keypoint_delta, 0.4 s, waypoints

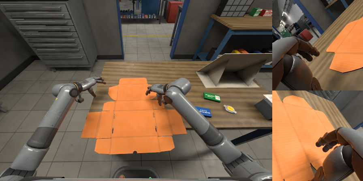R 115 531 397, -4 100 5, -64 -6 77, 92, tips 17 -7 124, 29 101 124, 6 101 125, -17 101 121. L -253 523 470, 23 91 34, -49 41 -77, 92, tips 17 8 123, 29 -101 125, 6 -101 124, -17 -101 121. Base. Head 0 49. Camera 1390, 0 76 66, 100 0 0

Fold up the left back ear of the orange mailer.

R500497494497499506503499499t500500500i500500501r500500500 L500497494500499503500498502t500501500i500500500m500501500r500500500 B413500500
